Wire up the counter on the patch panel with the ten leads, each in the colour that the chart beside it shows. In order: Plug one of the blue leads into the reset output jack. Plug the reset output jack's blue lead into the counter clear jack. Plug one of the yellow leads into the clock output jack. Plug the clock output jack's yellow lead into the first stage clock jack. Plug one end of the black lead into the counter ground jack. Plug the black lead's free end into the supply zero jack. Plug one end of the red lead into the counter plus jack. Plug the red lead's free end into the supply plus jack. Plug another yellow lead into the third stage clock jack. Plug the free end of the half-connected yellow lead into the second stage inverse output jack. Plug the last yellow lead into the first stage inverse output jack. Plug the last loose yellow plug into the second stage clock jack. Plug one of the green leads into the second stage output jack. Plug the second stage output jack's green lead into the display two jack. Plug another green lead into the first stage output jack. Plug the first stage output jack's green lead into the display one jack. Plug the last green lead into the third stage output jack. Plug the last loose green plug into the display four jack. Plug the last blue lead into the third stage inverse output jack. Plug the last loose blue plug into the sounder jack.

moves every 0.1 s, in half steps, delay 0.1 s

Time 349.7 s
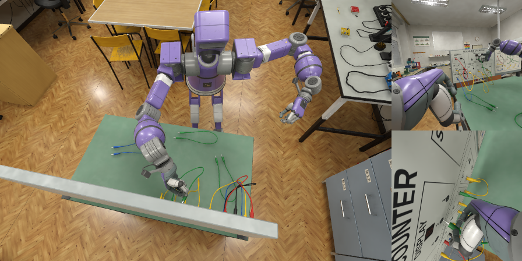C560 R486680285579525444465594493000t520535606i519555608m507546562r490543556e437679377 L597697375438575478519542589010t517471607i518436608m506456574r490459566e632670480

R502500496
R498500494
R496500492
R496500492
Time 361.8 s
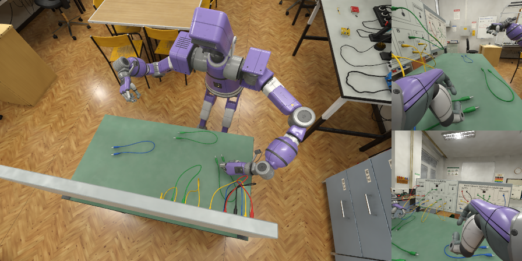C560 R414697414548575455483458411009t518530606i518565608m506543574r490540566e428722499 L532742337475582552596514524010t517471607i518436608m506456574r490459566e614684368

L499506498500498500500
hold
hold
L496510520498500501500e509494505
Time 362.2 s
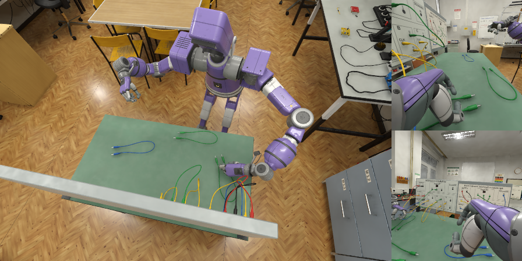C560 R414697414548575455483458411009t518530606i518565608m506543574r490540566e428722499 L532744337475582552596514524010t517471607i518436608m506456574r490459566e613685367

L492520539
L492526544496498500500
L493530537495498498500
L495528522
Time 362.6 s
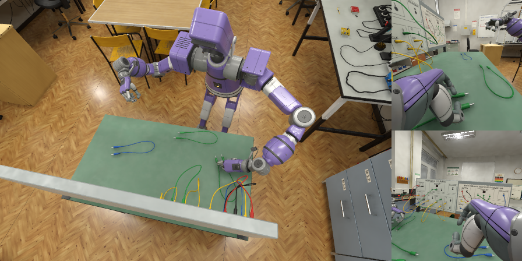C560 R414697414548575455483458411009t518530606i518565608m506543574r490540566e428722499 L530748344475583550596515525010t517471607i518436608m506456574r490459566e615685369

L498524510497500499500
L499520503
L499518503t500498500i500503500
L500514500t500496500i500505500
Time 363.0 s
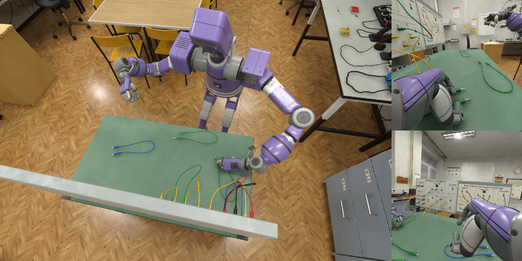C560 R414697414548575455483458411009t518530606i518565608m506543574r490540566e428722499 L529753346475584548596514525010t517471607i518436608m506456574r490459566e616687370

L500510500i501505500
L500506500t500497500i501505500
Lt500498500i501505500
L500502500t500498500i500505500
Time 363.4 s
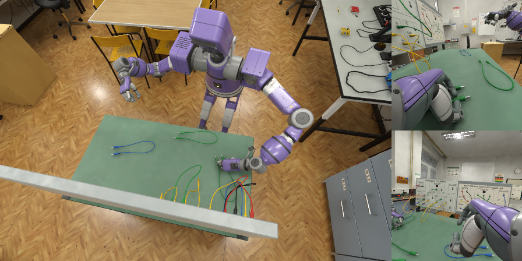C560 R414697414548575455483458411009t518530606i518565608m506543574r490540566e428722499 L529755346475584548596514525003t517466607i519442608m506456574r490459566e615688369

L500504500t500497500i500505500
L500506500t500499498i500502498
Lt501493496i502508495m500500498r500500498
L500498500t502488492i503513491m500500497r500500497
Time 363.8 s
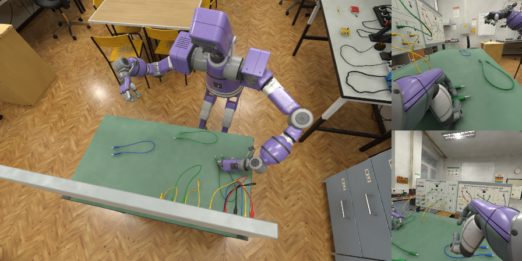C560 R414697414548575455483458411009t518530606i518565608m506543574r490540566e428722499 L529756346475584548596514525001t518466606i519444608m507456574r490459566e615688369

L500488500t501486492i503514491m500500497
L500488500t501484491i503515490m500500497r500500497
L500494500t500489494i502512493m500500497r500500497
Lt500493497i502508496m500500497
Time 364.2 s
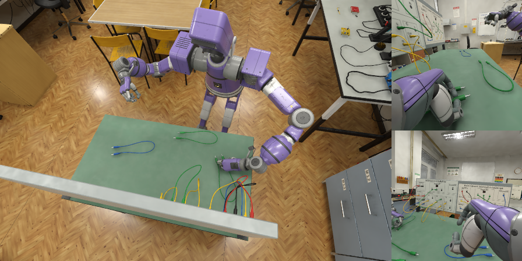C560 R414697414548575455483458411009t518530606i518565608m506543574r490540566e428722499 L529754346475584548596514525000t518465606i519444608m507456570r490459562e615688370

Lm500500497r500500497
Lm500500497
Lm500500497r500499497
hold
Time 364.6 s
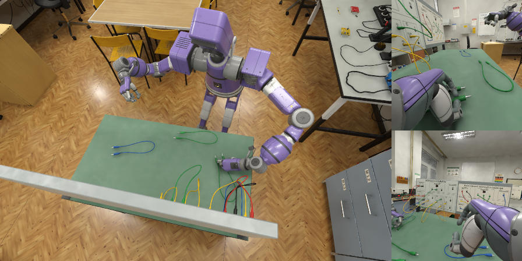C560 R414697414548575455483458411009t518530606i518565608m506543574r490540566e428722499 L529754346475584548596514525001t518466607i520444609m507456566r490459559e615687370

L499494503t501489495i501511493m500499497
L499484507502500499500t501488494i501512492r500499499
L497466521i501513492
L495448542r499499499
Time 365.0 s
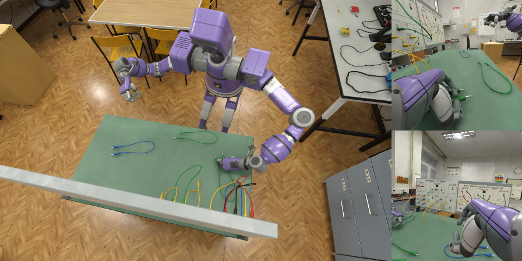C560 R414697414548575455483458411009t518530606i518565608m506543574r490540566e428722499 L529752347475584549596514525001t517466607i520444609m507455563r490458557e616687370

L492432563e534462521
L487428581t502485492i502515490
L478422585t503482490i503517488
L469414579t503480488i503519486
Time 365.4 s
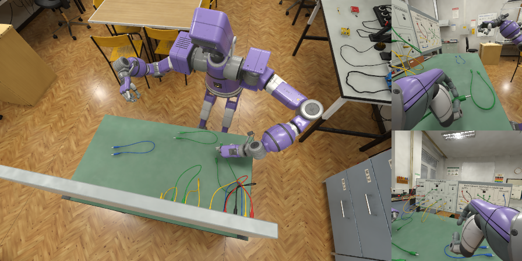C560 R414697414548575455483458411009t518530606i518565608m506543574r490540566e428722499 L526737362475584548596514525001t517466607i519444609m507455563r489457556e623680374

L457408560503500501500t503478486i505521484
L448400540506498499500t503476484i505522482
L441398521511494499500t503475483e469470471
L439400502519486502500e463466469
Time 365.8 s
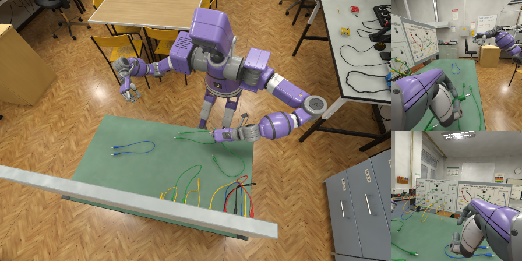C560 R414697414548575455483458411009t518530606i518565608m506543574r490540566e428722499 L517717373475583550596513526001t518466607i519445609m507455563r489457556e624675375

L438402490528478502500i505523481e466466470
L438400481534472502500
L439400473538468502500
L440398466544464504500
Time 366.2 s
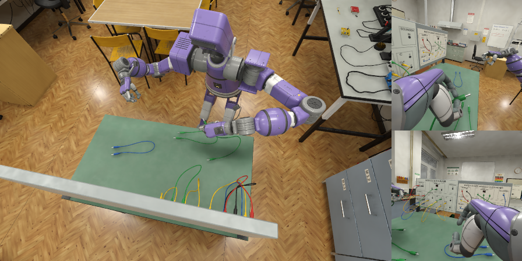C560 R414698414548575455483458411009t518530606i518565608m506543574r490540566e428723499 L503695371465571561590507544001t518465607i519445609m507455563r489457556e616668368

L443404463546462505500
L445406462548460504500e468458488
L446406461550458503500e470450492
L449408458550458503500e474446497
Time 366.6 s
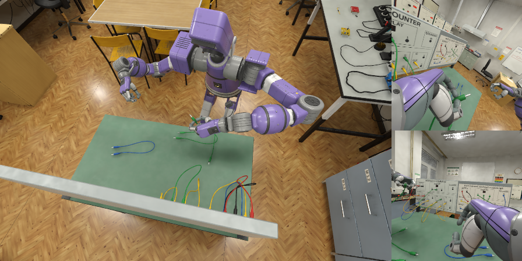C560 R414697414548575455483457411009t518530606i518565608m506543574r490540566e428722499 L490673363444547568574490567001t518465607i519445609m507455563r489457556e608660364

L451410457550458503500e469444499
L453404456548460504500e464434504
L454406453546462503500e461436505
L452400450538466502500e453442504
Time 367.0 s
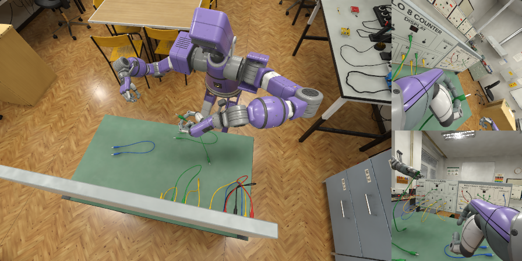C560 R414697414548575455483458411009t518530606i518565608m506543574r490540566e428722499 L479652353424521561553465577001t518465607i519444609m507455563r489457556e601648363

L454406449531472501500e445454500
L454404449523480502500e437462497
L457410452514486502500e435476493
L466430461507494501500
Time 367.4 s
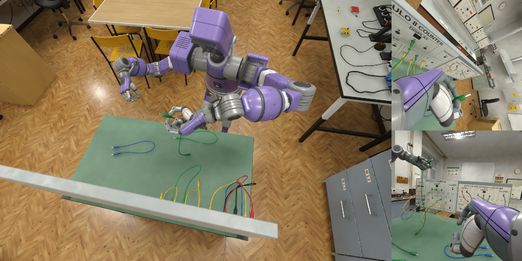C560 R414697414548575455483458411009t518530606i518565608m506543574r490540566e428722499 L469630341414508550540449577001t518465607i519444609m507455563r489457556e589637363

L478454473
L492480488
hold
L503500501500498500500t503479486i505520484m500500499r500499499
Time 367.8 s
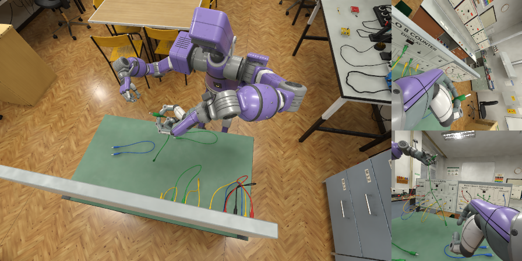C560 R414698414548575455483458411009t518530606i518565608m506543574r490540566e428722499 L465622336413507549539448576001t518465607i519444609m507455563r489457556e580635362

L500500500t502484490i504517488m500499498r500499498
Lt501488493i502513491
B500499497
Lm500500501r500500501 B502496485
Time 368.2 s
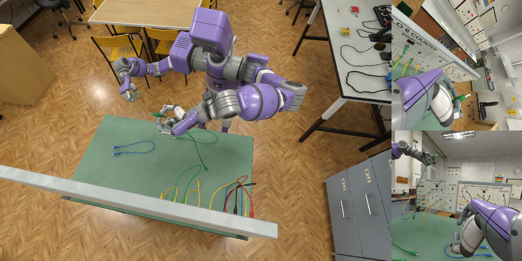C560 R414697414548575455483458411009t518530606i518565608m506543574r490540566e428722499 L465623336413507548538448576001t518466607i520445609m507454561r489456554e580635362

B504491467
B506486452
B506484444
Lt502487493i500514490 B506484444
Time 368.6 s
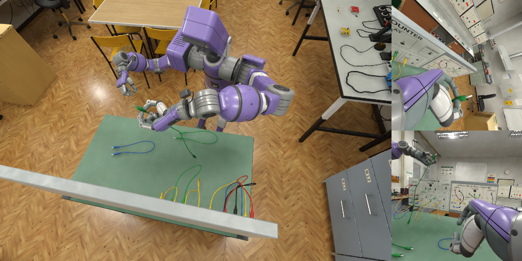C560 R404697427543575450473458413009t518530606i518565608m506543574r490540566e428722507 L447623344418507557546448572001t518465607i521445609m507454562r489456555e568635358

B505487452
Lt502486493 B503492469
Lt502486492i502515489
hold
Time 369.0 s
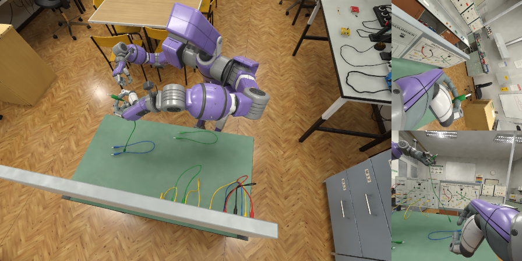C560 R395698443537575445463457417009t518530606i518565608m506543574r490540566e429722522 L427623356426507567554448566001t518466607i519445609m507454562r489456555e546635355

hold
Lt502488494i503513491
hold
hold
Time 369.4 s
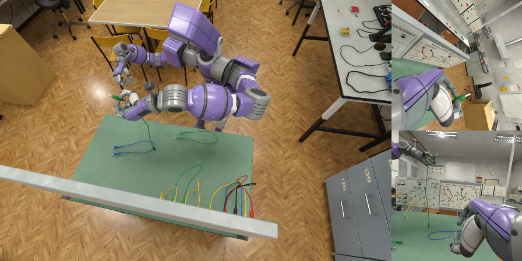C560 R396697442537575445463458417009t518530606i518565608m506543574r490540566e429722522 L429623355425507566554448566001t518466607i518445609m507454562r489456555e547635355

hold
hold
hold
hold
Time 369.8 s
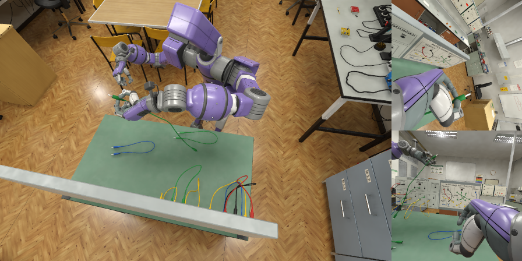C560 R396697442537575445463458417009t518530606i518565608m506543574r490540566e429722522 L429622355426507566554448566001t518466607i518445609m507454562r489456555e547635355

hold
hold
hold
hold
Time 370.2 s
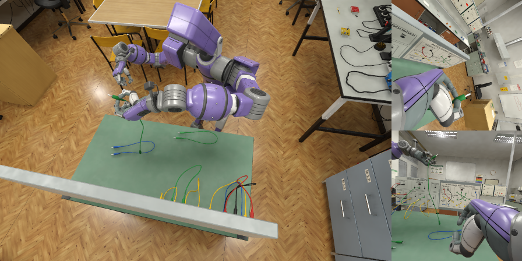C560 R396697442537575445463458417009t518530606i518565608m506543574r490540566e429722522 L429623355426507566554448566001t518466607i518445609m507454562r489456555e547635355

hold
hold
hold
hold
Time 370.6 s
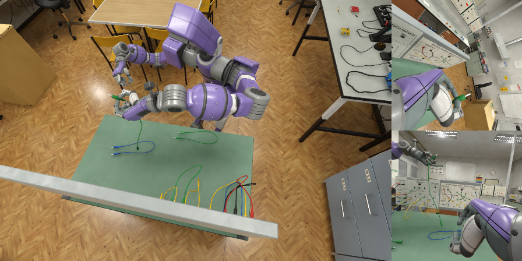C560 R396697442537575445463458417009t518530606i518565608m506543574r490540566e429722522 L429623355426507566554448566001t518466607i518445609m507454562r489456555e547635355

hold
hold
hold
hold
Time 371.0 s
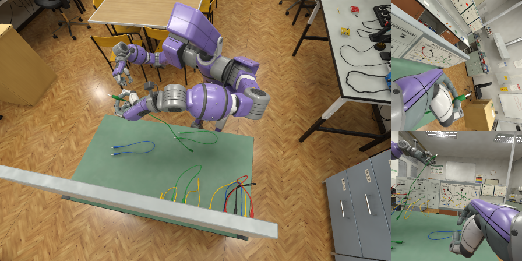C560 R396697442537575445463458417009t518530606i518565608m506543574r490540566e429722522 L429623355426507566554448566001t518466607i518445609m507454562r489456555e547635355

hold
hold
hold
hold
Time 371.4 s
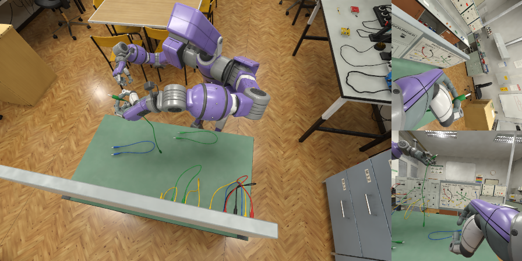C560 R396697442537575445463458417009t518530606i518565608m506543574r490540566e429722522 L429623355426507566554448566001t518466607i518445609m507454562r489456555e547635355

hold
hold
hold
hold
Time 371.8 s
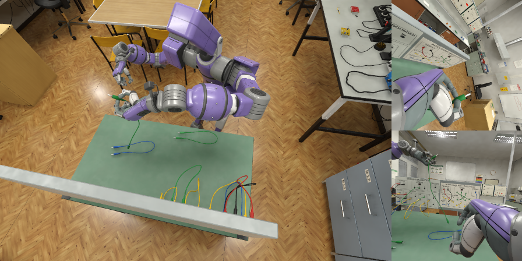C560 R396697442537575445463458417009t518530606i518565608m506543574r490540566e429722522 L429623355426507566554448566001t518466607i518445609m507454562r489456555e547635355

hold
Lt500488494i503513491
hold
hold
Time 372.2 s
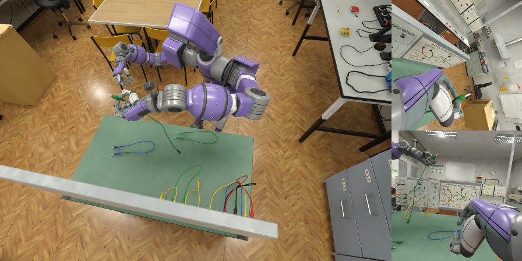C560 R396697442537575445463458417009t518530606i518565608m506543574r490540566e429722522 L429623355426507566554448566001t518466607i519445609m507454562r489456555e547635355

hold
hold
hold
hold
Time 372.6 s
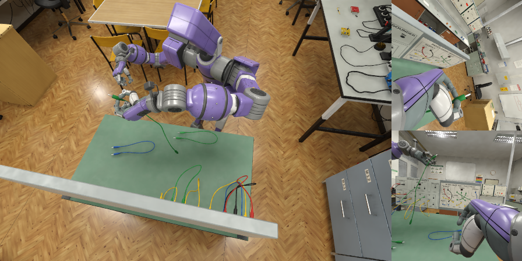C560 R396697442537575445463458417009t518530606i518565608m506543574r490540566e429722522 L429623355426507566554448566001t518466607i519445609m507454562r489456555e547635355

hold
hold
hold
hold
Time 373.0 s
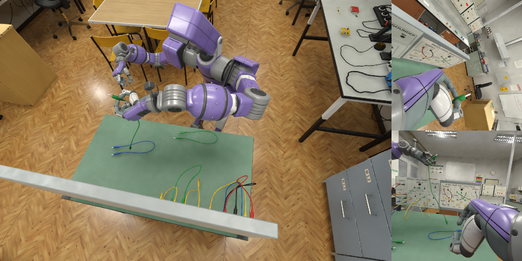C560 R396697442537575445463458417009t518530606i518565608m506543574r490540566e429722522 L429623355426507566554448566001t517466607i519445609m507454562r489456555e547635355

hold
hold
hold
hold
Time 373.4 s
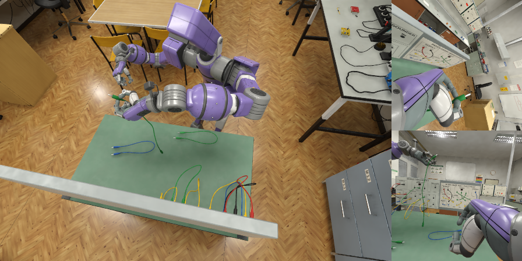C560 R396697442537575445463458417009t518530606i518565608m506543574r490540566e429722522 L429623355426507566554448566001t517466607i519445609m507454562r489456555e547635355

hold
hold
hold
hold
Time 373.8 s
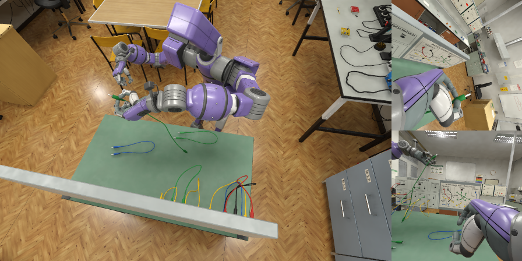C560 R396697442537575445463458417009t518530606i518565608m506543574r490540566e429722522 L429623355426507566554448566001t517466607i519445609m507454562r489456555e547635355

hold
hold
hold
hold
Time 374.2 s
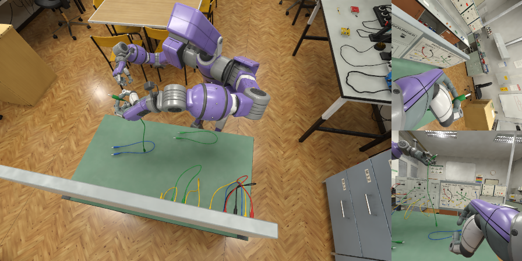C560 R396697442537575445463458417009t518530606i518565608m506543574r490540566e429722522 L429623355426507566554448566001t517466607i519445609m507454562r489456555e547635355

hold
hold
hold
hold
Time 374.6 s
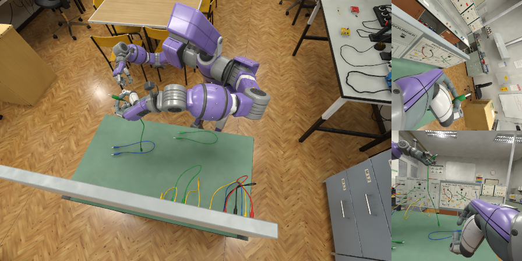C560 R396697442537575445463458417009t518530606i518565608m506543574r490540566e429722522 L429623355426507566554448566001t517466607i519445609m507454562r489456555e547635355

hold
hold
hold
hold
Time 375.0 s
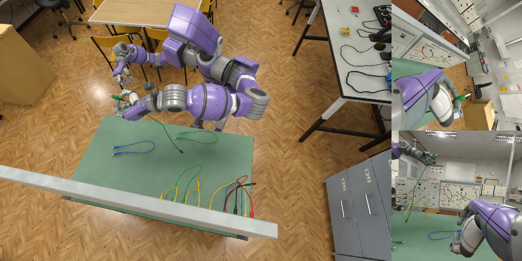C560 R396697442537575445463458417009t518530606i518565608m506543574r490540566e429722522 L429623355426507566554448566001t517466607i519445609m507454562r489456555e547635355

hold
hold
hold
hold
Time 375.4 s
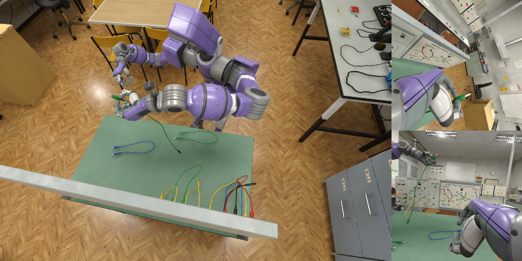C560 R396697442537575445463458417009t518530606i518565608m506543574r490540566e429722522 L429623355426507566554448566001t517466607i519445609m507454562r489456555e547635355

hold
hold
hold
hold
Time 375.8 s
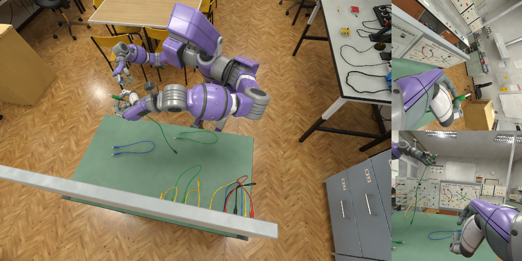C560 R396697442537575445463458417009t518530606i518565608m506543574r490540566e429722522 L429623355426507566554448566001t517466607i519445609m507454562r489456555e547635355

hold
hold
hold
hold
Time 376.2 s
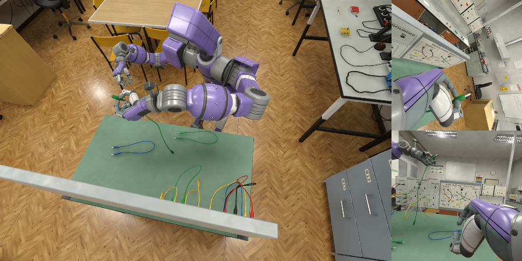C560 R396697442537575445463458417009t518530606i518565608m506543574r490540566e429722522 L429623355426507566554448566001t517466607i519445609m507454562r489456555e547635355

hold
hold
hold
L505512493
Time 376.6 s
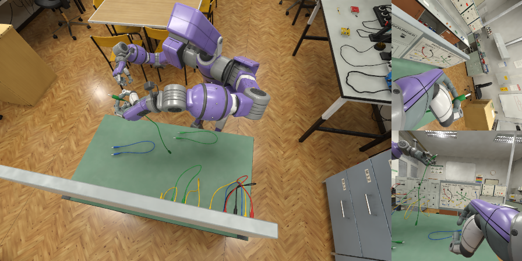C560 R396697442537575445463458417009t518530606i518565608m506543574r490540566e429722522 L429623355426507566554448566001t517466607i519445609m507454562r489456555e547635355

L513528485
L525550473
L534568466502500499500
L546586464
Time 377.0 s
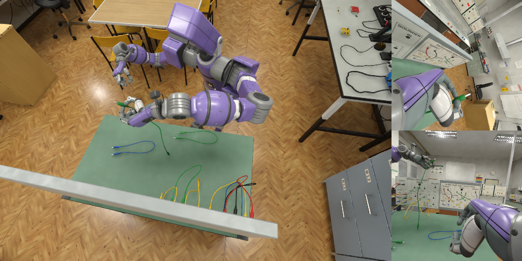C560 R396697442537575445463458417009t518530606i518565608m506543574r490540566e429722522 L432630352425507566554448566001t517466607i519445609m507454562r489456555e550639353

L555598467500498497500e565552485
L563604473502496496500e573546493
L569600484502494496500t501486493i504515488e577540501
L573600493503492495500t501484491i504517486
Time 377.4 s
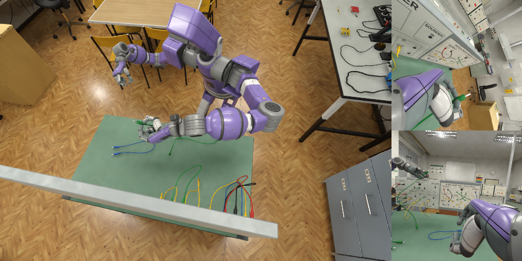C560 R396698442537575445463458417009t518530606i518565608m506543574r490540566e429722522 L445651345424507565551446567001t517466607i519445609m507454562r489456555e563649350

L578594500504490492500t502481489i505519484
L583594499504486489500t502479487i505521483
L589586497506484488500t502477485i505522481
L595578489507480487500t503476484i506523480
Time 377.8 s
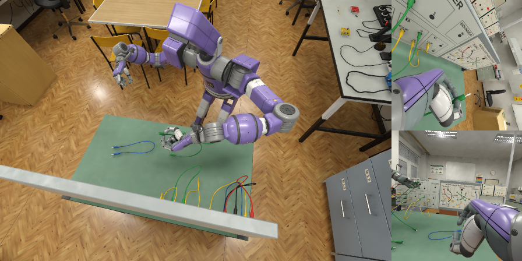C560 R396697442537575445463458417009t518530606i518565608m506543574r490540566e429722522 L462671345419510557542441569001t518466607i519445608m507454562r489456555e581658353

L597568478509478485500
L600556462509474483500
L599542448510472480500
L594528432512468476500
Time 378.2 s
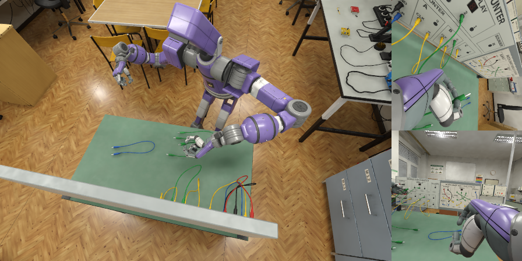C560 R396697442537575445463458417009t518530606i518565608m506543574r490540566e429722522 L483685338411516543522433571001t518466607i519445608m507454562r489456555e599666363

L584516419513464475500
L572510410513460472500
L562508401514454469500
Re500500500 L535518396514450466500e464468470
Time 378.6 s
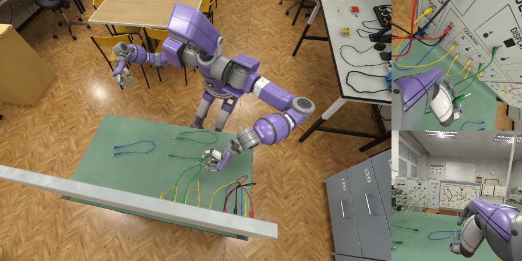C560 R396697442537575445463458417009t518530606i518565608m506543574r490540566e429722522 L501690321407530520490425565001t518466607i519445608m507454562r489456555e606669369

L511532397514446463500e440452456
L482542412514446463500
L460548432511450466500
L452546449511454469500
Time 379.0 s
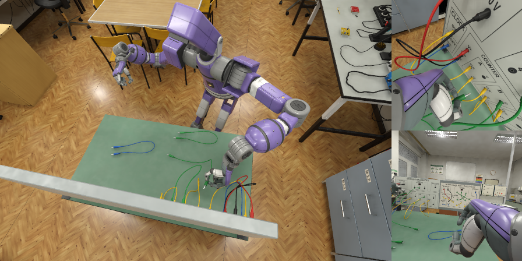C560 R396697442537575445463458417009t518530606i518565608m506543574r490540566e429722522 L502698300415552490450426544001t518466607i519445608m507454562r489456555e594661360

L453538456509458473500
L464522457507468479500
L475512458503480485500
L485504468t502477485i506522481
